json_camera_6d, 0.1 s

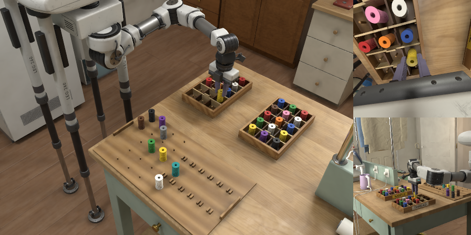R 180 -106 1425, -1 72 69, 73 48 -49, 25. Base. Camera 1874, 1 -73 -69
{"arm": {"position": [0.180, -0.106, 1.425], "rotation": [0.683, -0.497, 0.535, 0.731, 0.479, -0.487], "gripper": 0.025}, "base": [0.000, 0.000, 0.000]}

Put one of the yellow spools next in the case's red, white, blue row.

{"arm": {"position": [0.180, -0.097, 1.432], "rotation": [0.683, -0.497, 0.536, 0.731, 0.479, -0.487], "gripper": 0.000}, "base": [0.000, 0.000, 0.000]}
